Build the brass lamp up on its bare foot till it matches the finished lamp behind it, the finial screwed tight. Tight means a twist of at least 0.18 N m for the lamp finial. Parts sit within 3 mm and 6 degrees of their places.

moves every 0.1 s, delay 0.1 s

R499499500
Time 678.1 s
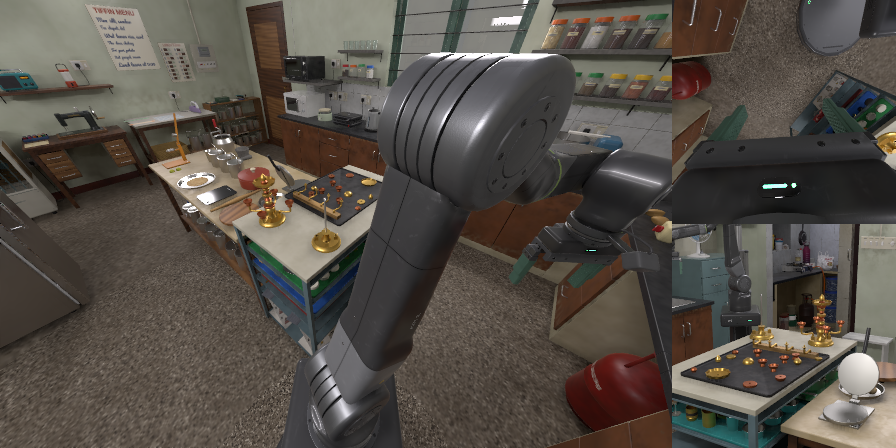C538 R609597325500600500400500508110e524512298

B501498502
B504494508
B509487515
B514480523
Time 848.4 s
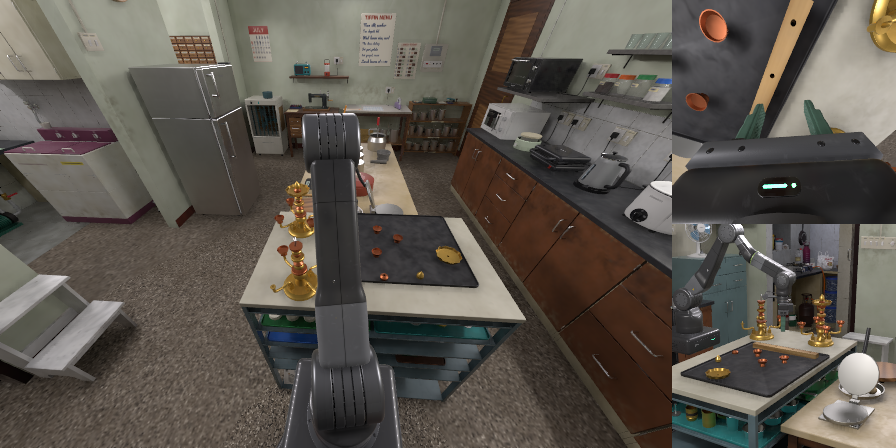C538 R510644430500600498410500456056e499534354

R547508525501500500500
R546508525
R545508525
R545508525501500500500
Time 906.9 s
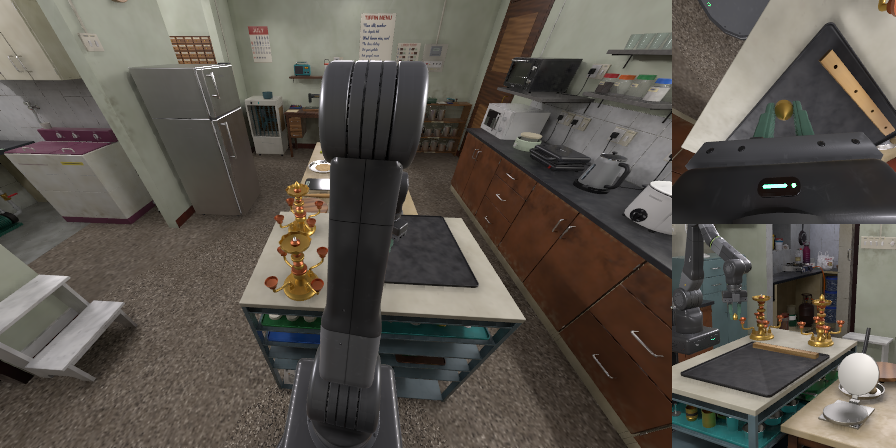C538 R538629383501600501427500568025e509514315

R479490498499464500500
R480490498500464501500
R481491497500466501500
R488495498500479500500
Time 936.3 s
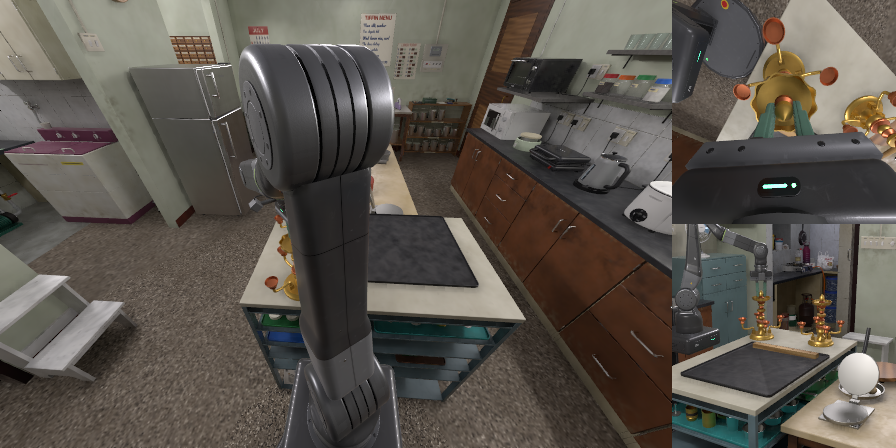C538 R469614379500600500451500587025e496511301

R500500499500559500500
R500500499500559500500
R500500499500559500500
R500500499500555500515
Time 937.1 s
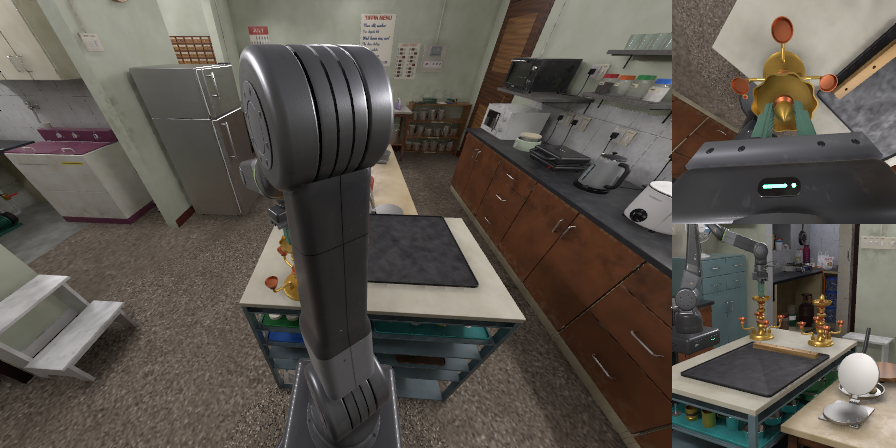C538 R469614378500600500572500570033e496511302

hold
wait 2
R501499500500475500500
R501499500500450500500
R500500499500442500500
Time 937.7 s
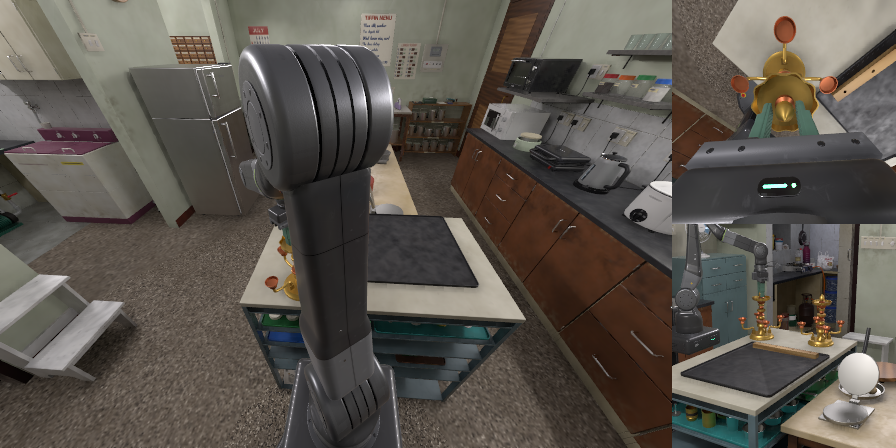C538 R469614378500600500561500579033e496511302

R500500499500441500500
R501500500500441500500
R501500500500441500500
R501500499500441500500
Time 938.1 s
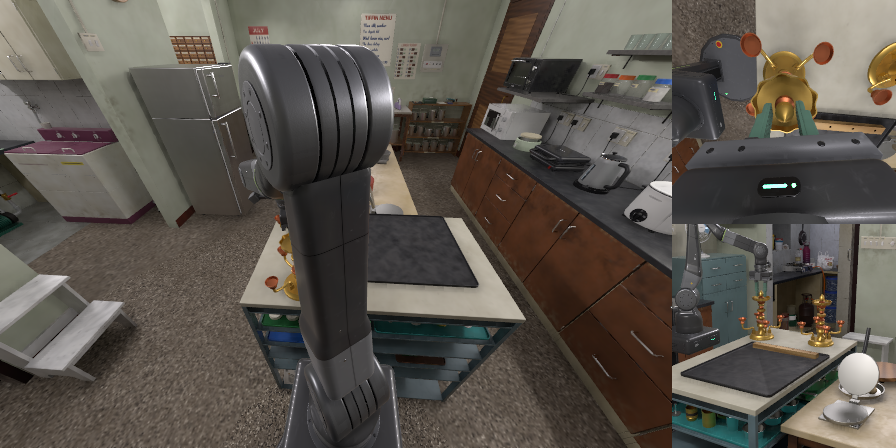C538 R469614379500600500477500597033e496511302

R500499499499441500500
R500499499499441500500
R501500500500441500500
R501500500500441500500
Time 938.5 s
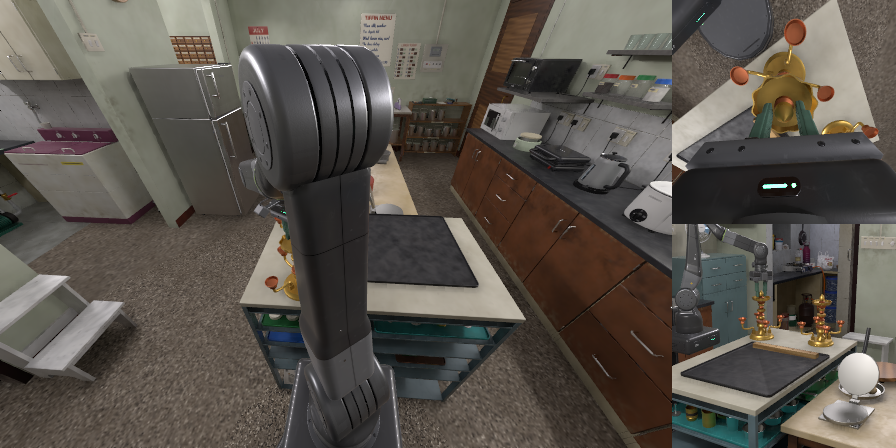C538 R469614378500600500410500543033e496511302

R501499500500441500500
R500499499500441500500
R500500499500441500500
R500500499500441500500
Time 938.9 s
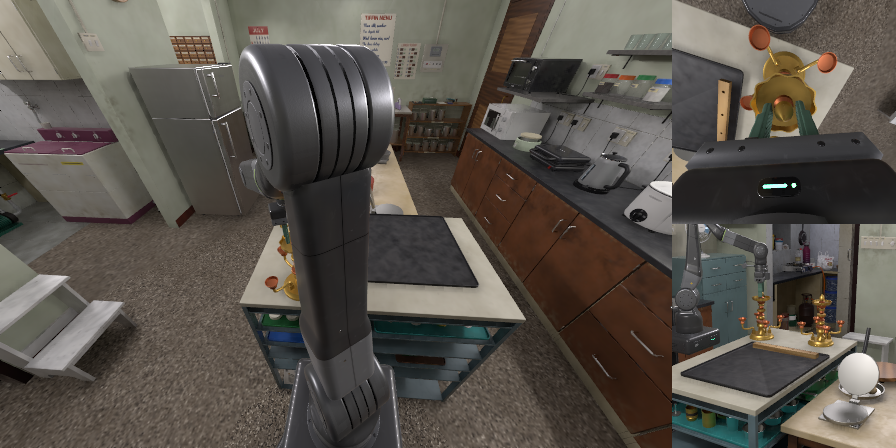C538 R469614378500600500410500457033e496511301

R501500500500441500500
R501500500500441500500
R501500500500441500500
R500499499500441500500
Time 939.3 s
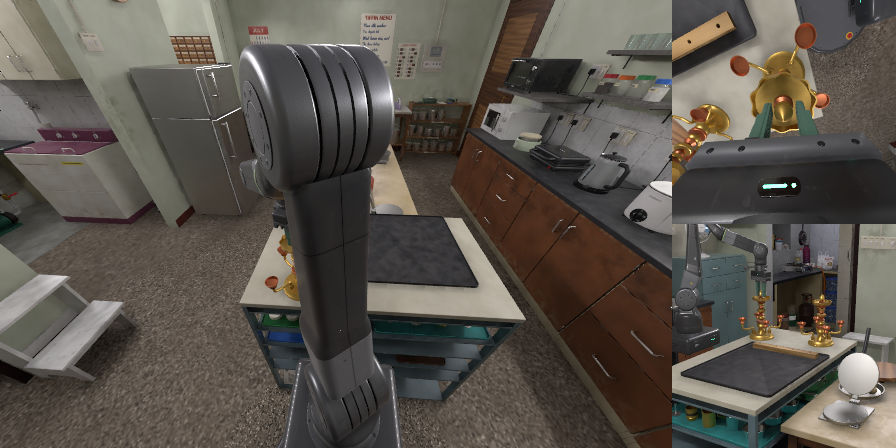C538 R469614378500600500476500403033e496511302

R500499499500441500500
R501499500500441500500
R501500500500441500500
R501500499500441500500
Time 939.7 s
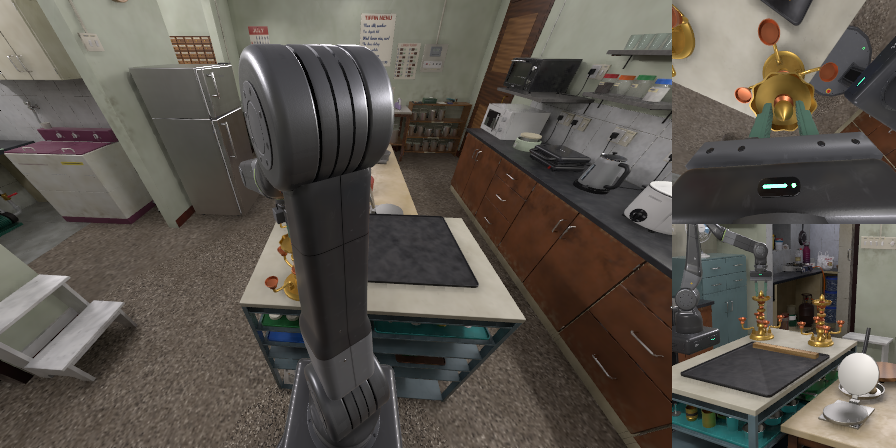C538 R469614378500600500561500420033e496511302

R500500499500441500500
R500499500500442500500
R501499500500446500467
R501500499500466500500
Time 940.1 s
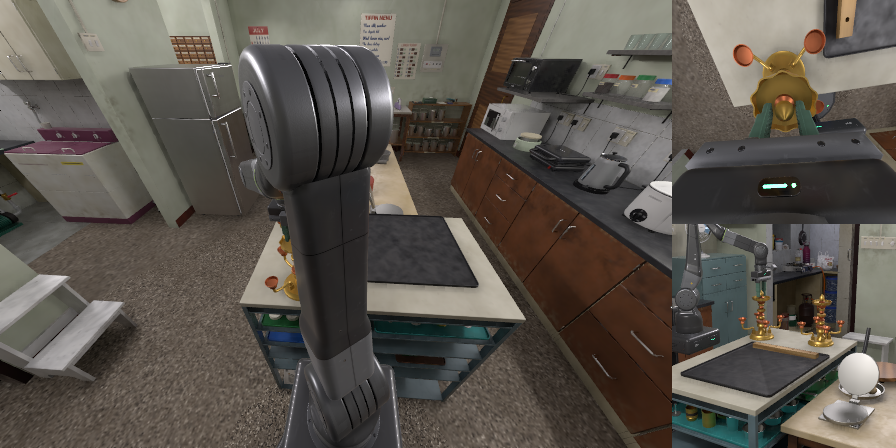C538 R469614378500600500600500496033e495511302

R501500499500487500500
hold
hold
hold
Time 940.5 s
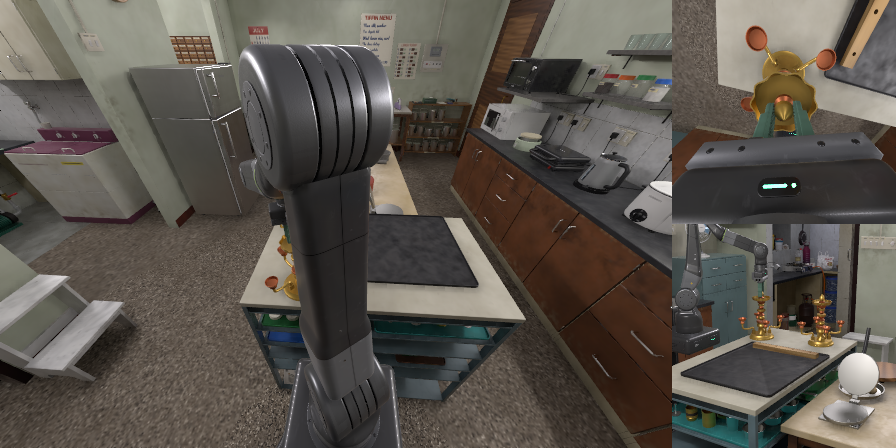C538 R470614378501600500596500527025e495511302

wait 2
R500499500500524501500
R500500500501549501500
R500500500501557500500
R500500500500557500500
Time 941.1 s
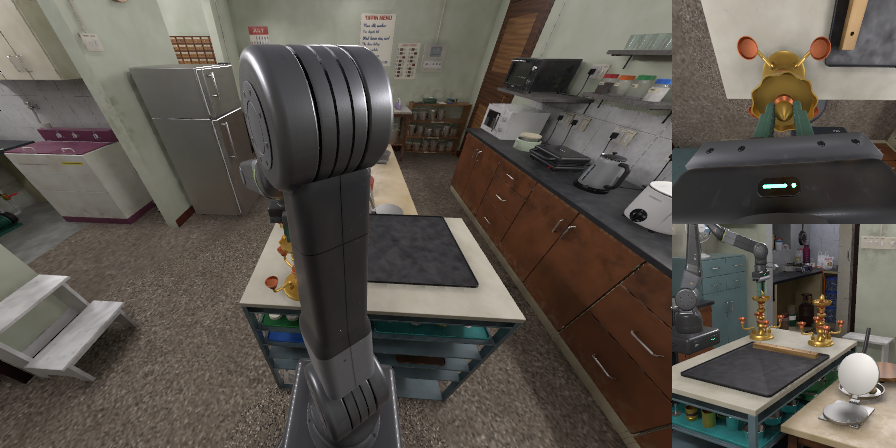C538 R469614378500600500600500492024e496511302

R500499500500558500500
R501499500500558500500
R501499499500558500500
R501499499500558500500
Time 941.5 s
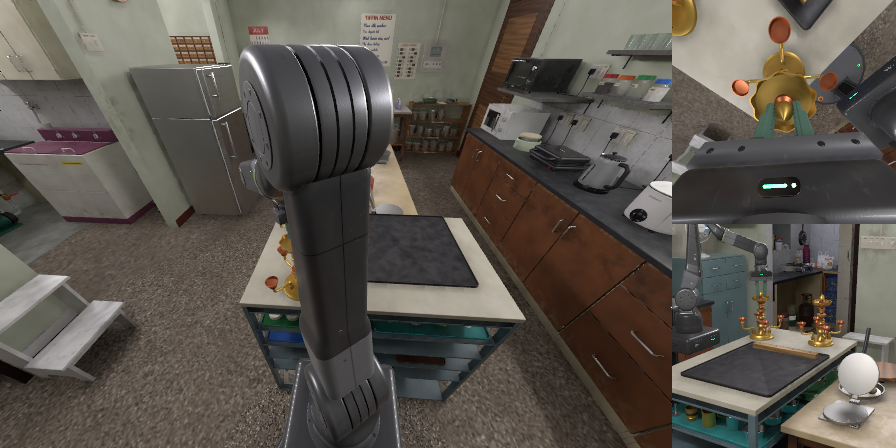C538 R469614378500600500558500419024e496511302

R501499499500557500500
R501499499500557500500
R501499499500558500500
R501499499500558500500
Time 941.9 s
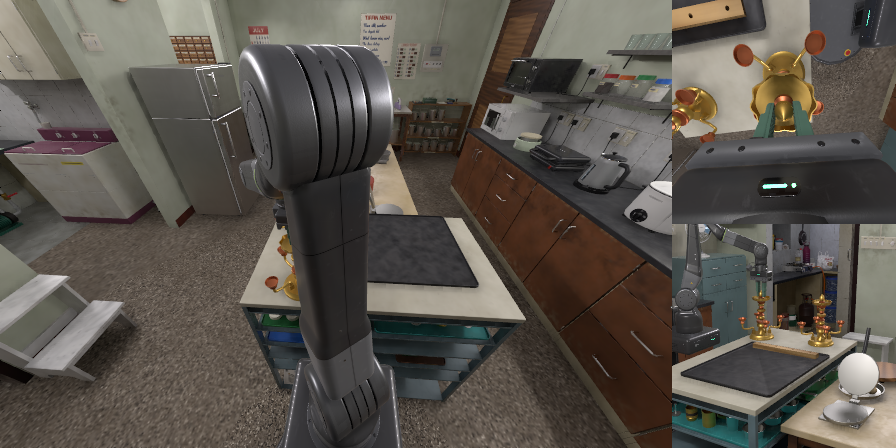C538 R469614378500600500476500403024e496511302

R501499499500558500500
R501499499500558500500
R501499499500558500500
R500499499500559500500
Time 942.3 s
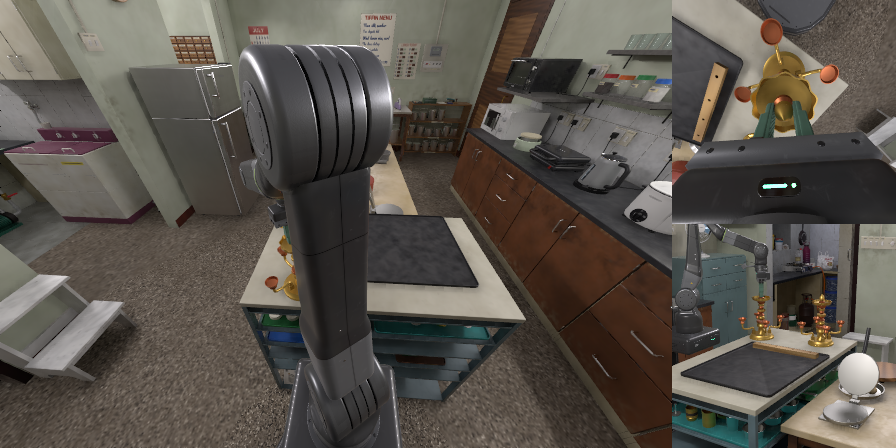C538 R469614379500600500411500455024e495511302

R500499499500559500500
R500499499500558500500
R500499499500558500500
R500499499501559500500
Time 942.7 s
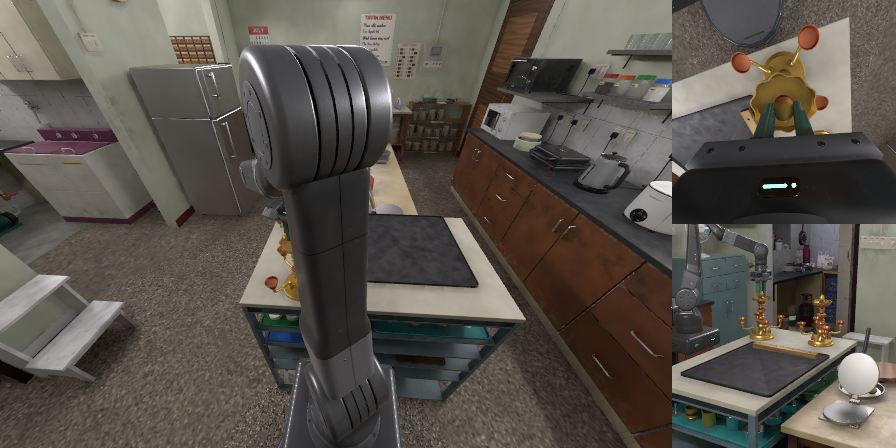C538 R469614379500600500408500539024e495511302

R500499499501559500500
R500500499500559500500
R501500499500559500500
R501500499500559500500
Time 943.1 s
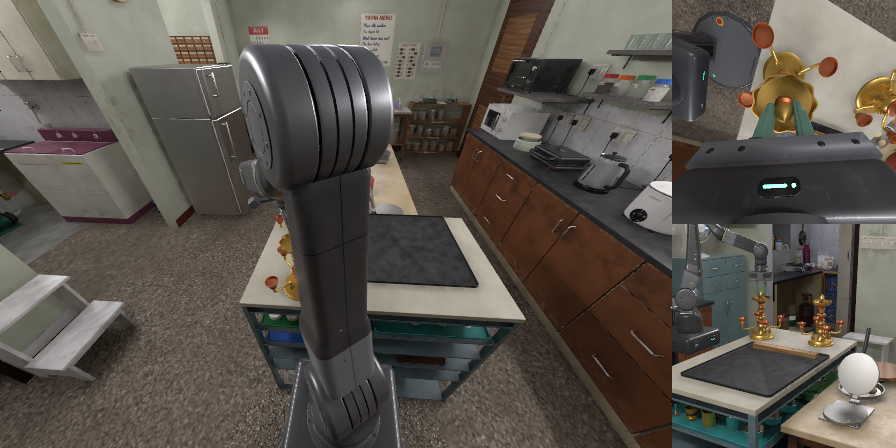C538 R469614379500600500470500595025e496511302

R501500499500559500500
R501500499500555500500
R501500499500535500500
R500499499500513500500
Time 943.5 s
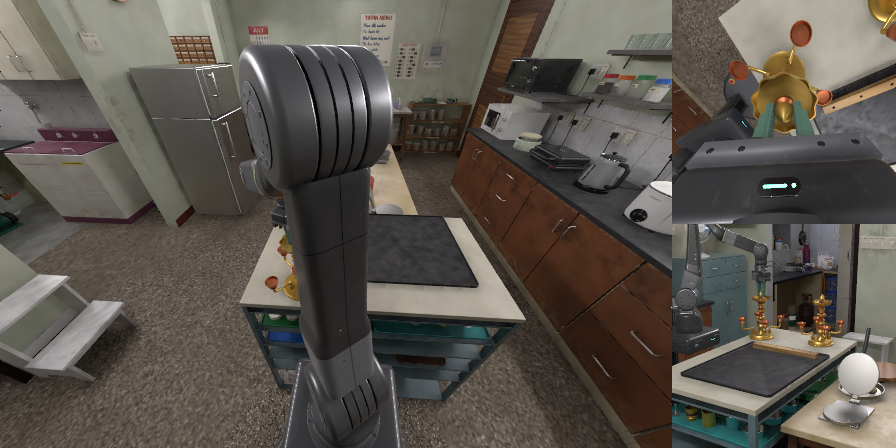C538 R469614379500600500552500586025e495511302

hold
hold
R500499499500501500515
R500499499500500500509
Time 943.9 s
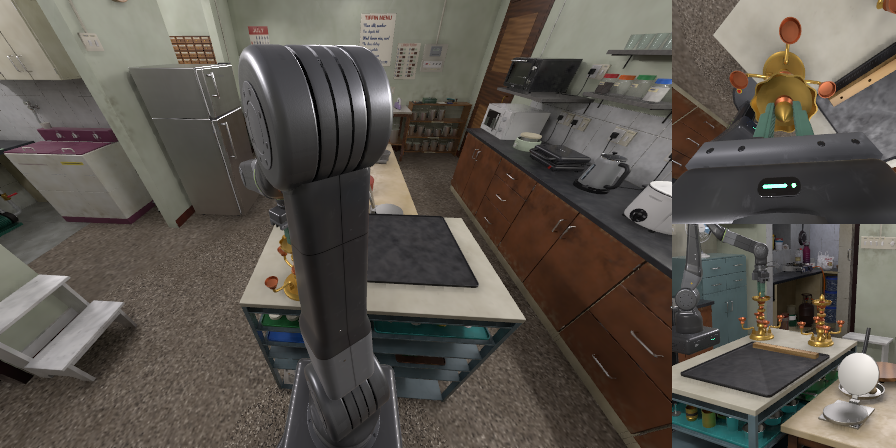C538 R469614379500600500561500579024e495511302

hold
R501500499
hold
hold
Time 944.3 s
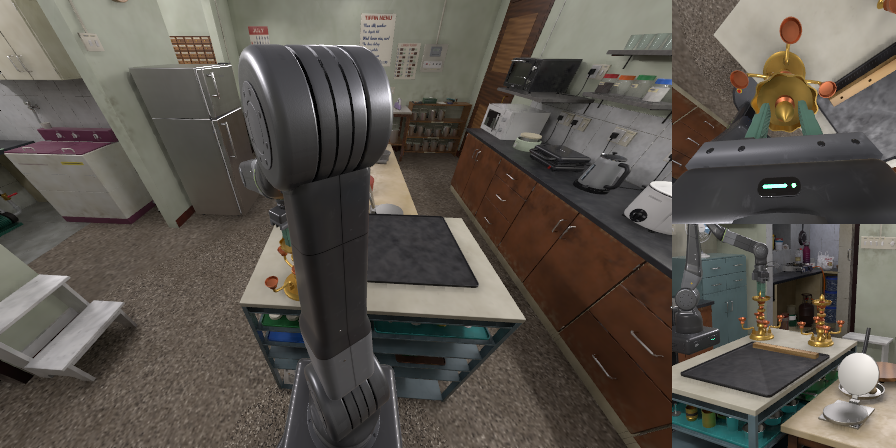C538 R469614378500600500561500579036e495511302

hold
hold
R500499500500478500500
R500499500500455500500
R501500499500446500500
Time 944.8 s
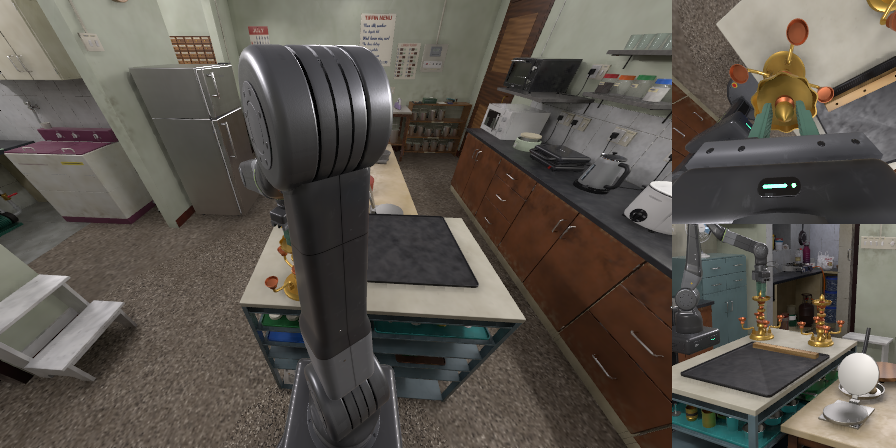C538 R469614379500600500541500591033e495511302

R501500499500445500500
R501499499500445501500
R500499500500445501500
R501500500500446500500
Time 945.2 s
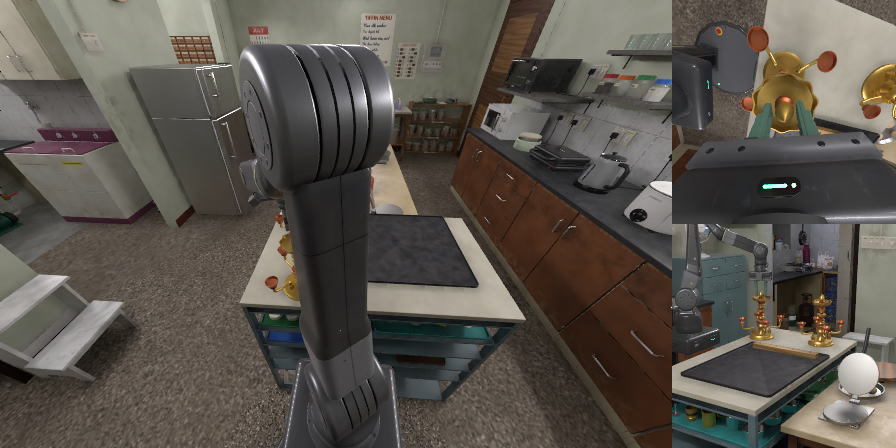C538 R469614378500600500461500592033e496511301

R500500499500446499500
R500500499500445500500
R501500499500449500500
R501500500500469500500
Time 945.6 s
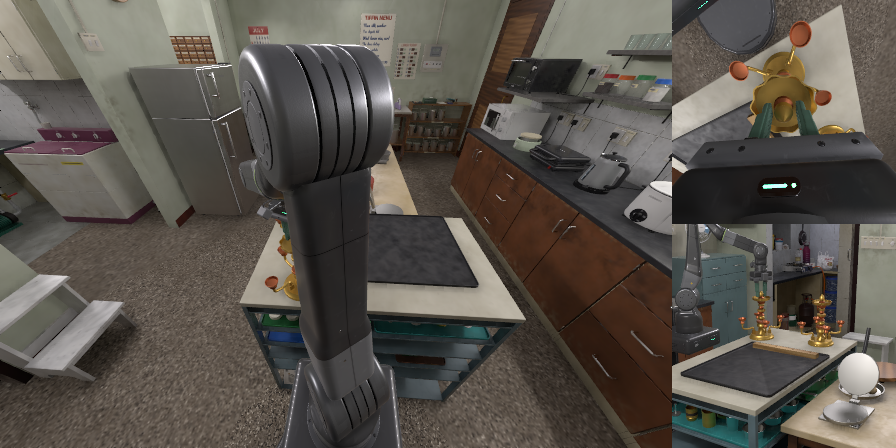C538 R469614378500600500406500535033e496511301

R501499500500489500500
hold
R500499499500500500467
R500500499
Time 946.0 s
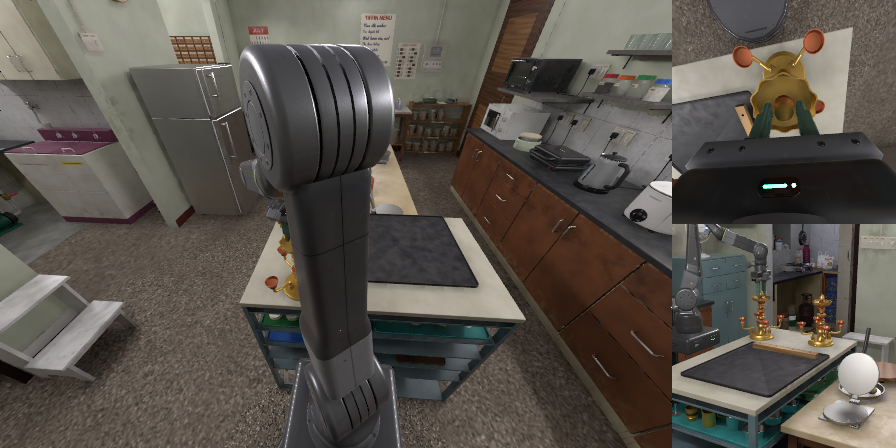C538 R469614378500600500401500517033e496511301

hold
hold
hold
hold
R500500500500521500500
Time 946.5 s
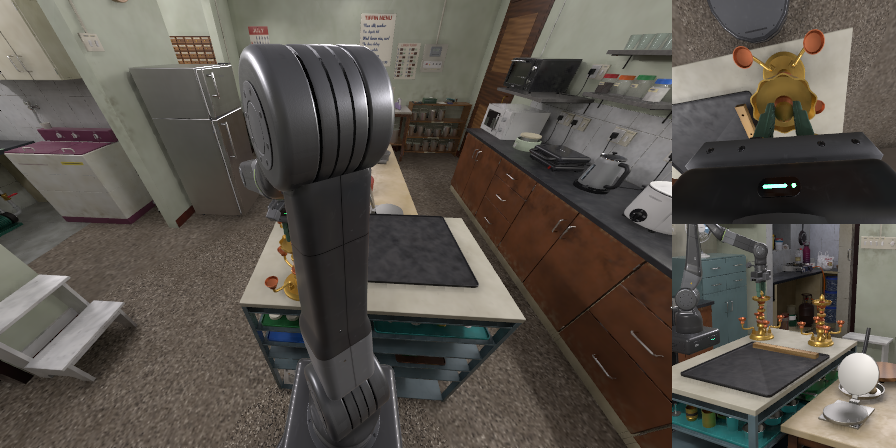C538 R469614378500600500401500517025e496511301

R500500500500543500500
R500500500500551500500
R500500499500552500500
R501500499500552500500
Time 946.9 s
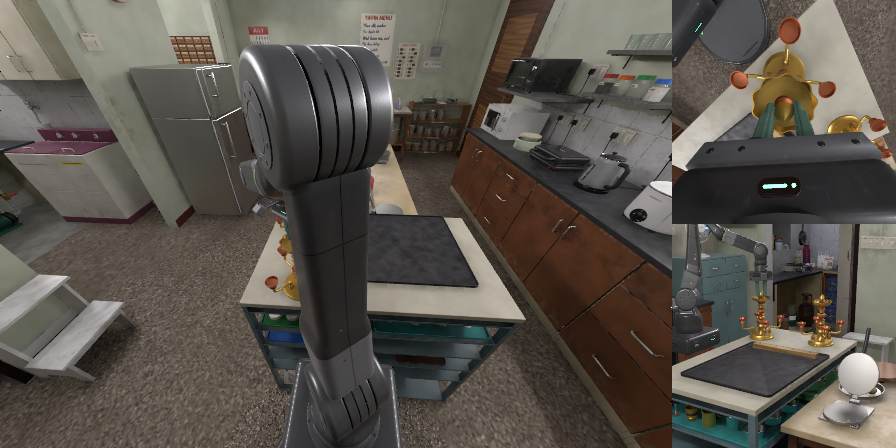C538 R469614379500600500427500568025e495511302

R501500499500552500500
R501500500500552500500
R501500499500552500500
R501499499500552500500
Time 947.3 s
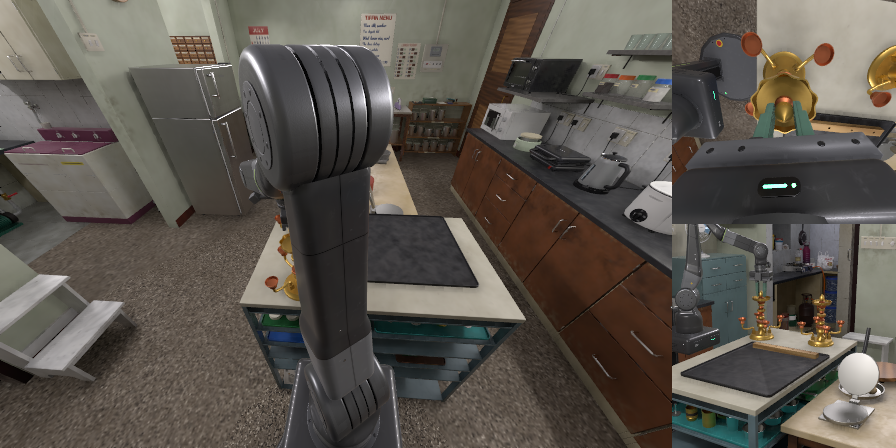C538 R469614379500600500495500600025e496511302

R501499499500549500500
R501499499500531500500
R500500499500511500500
hold
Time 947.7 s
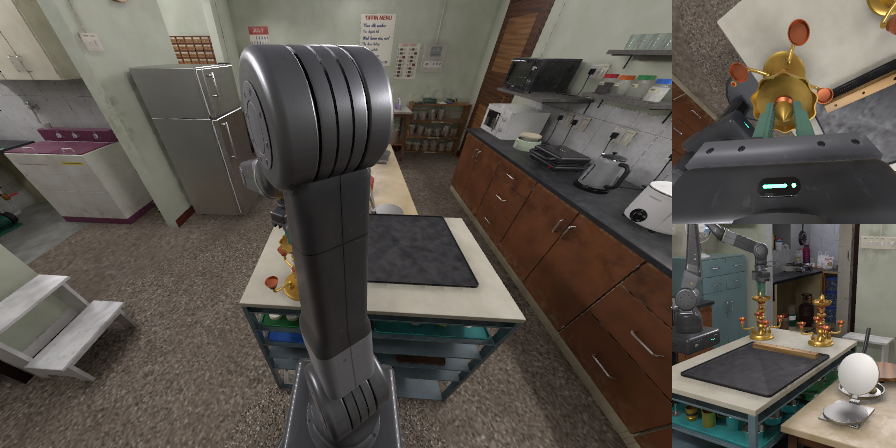C538 R470614378500600500549500587025e496511302

hold
R500500499500501500515
hold
hold
hold
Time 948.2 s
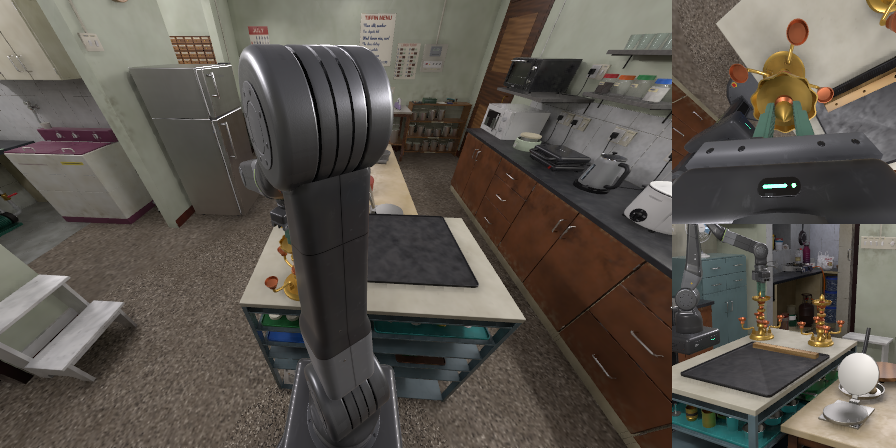C538 R469614379500600500550500587025e495511302

hold
hold
R501492500500499500500
R503479499
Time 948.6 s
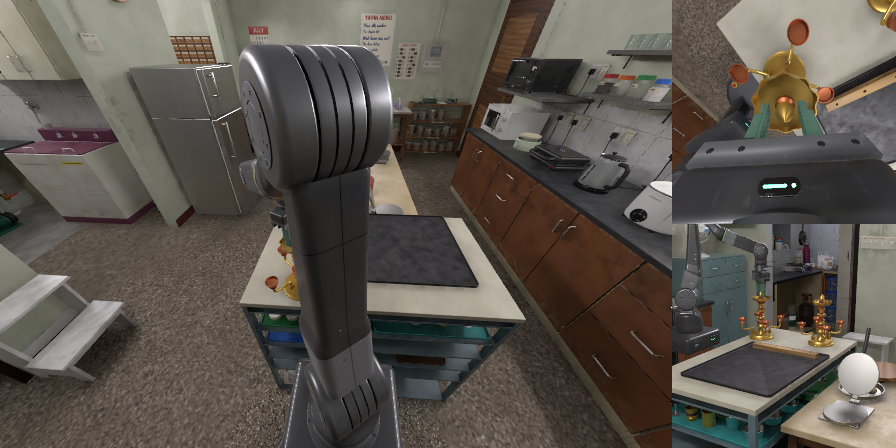C538 R469614378500600500550500587040e496511302

R510471499500495500505
R522471498500489500500
R533477497500484500511
R541486497500480500500
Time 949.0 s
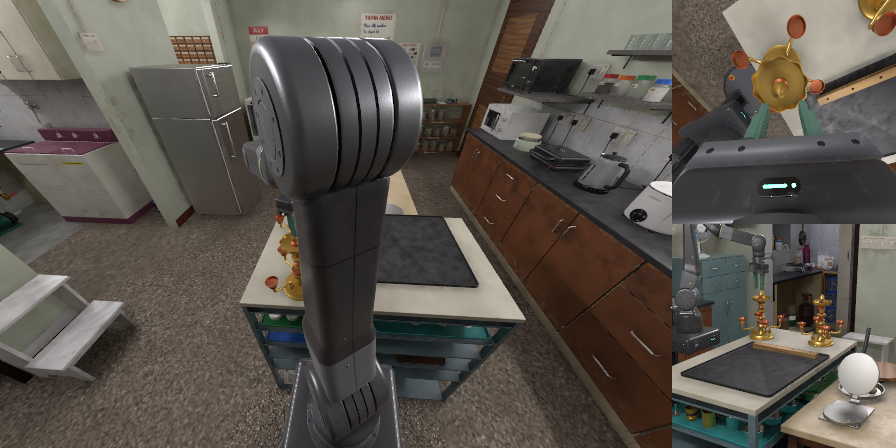C538 R474604378500600500542500591041e499510296

R544494497500479500509
R543496497500479500500
R536497497500482499500
R525498498500487499500
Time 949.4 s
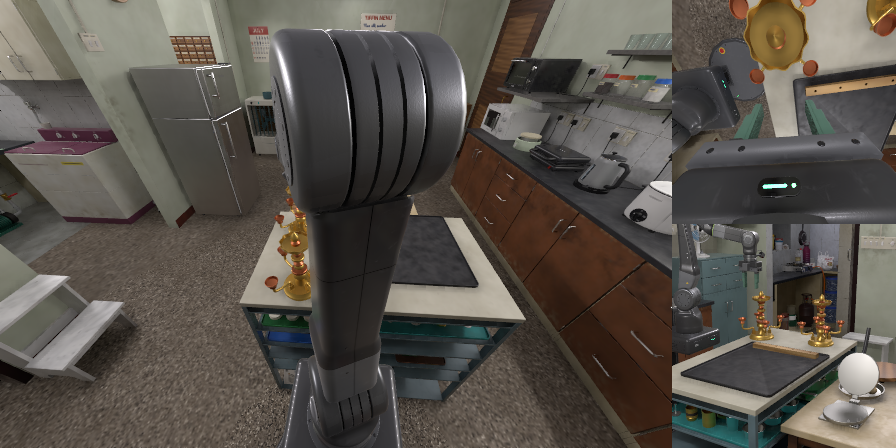C538 R494600377499600500509500600060e503510290

R515499499500492499500
hold
hold
hold
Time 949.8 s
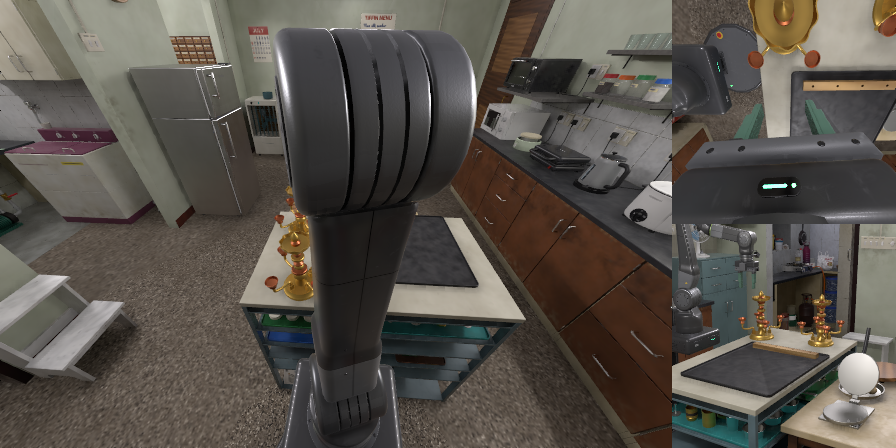C538 R499599376500600500499500600060e504510289

hold
hold
hold
hold
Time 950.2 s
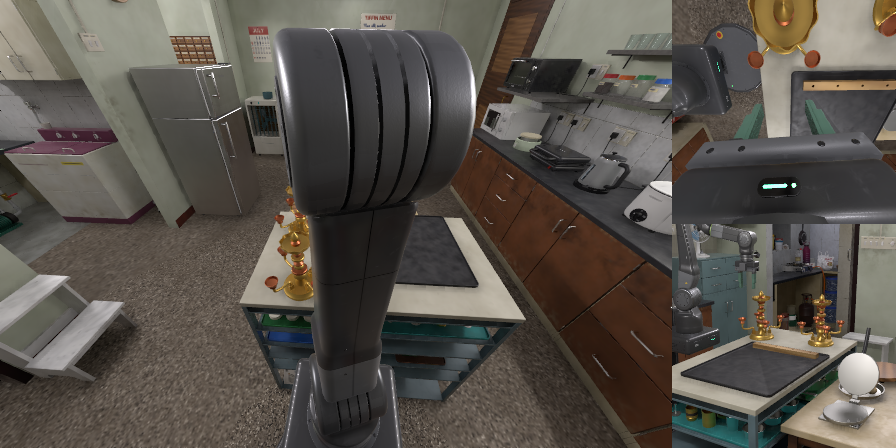C538 R499599376500600500499500600060e504510289

hold
hold
hold
hold
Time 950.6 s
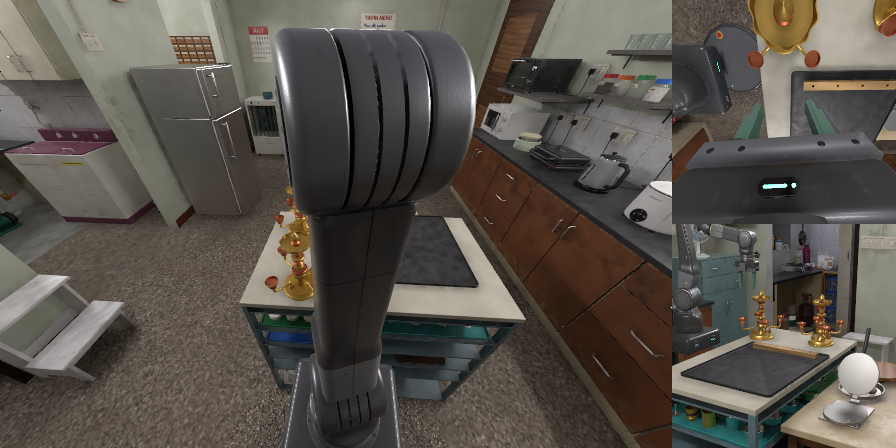C538 R499599376500600500499500600060e504510289

done
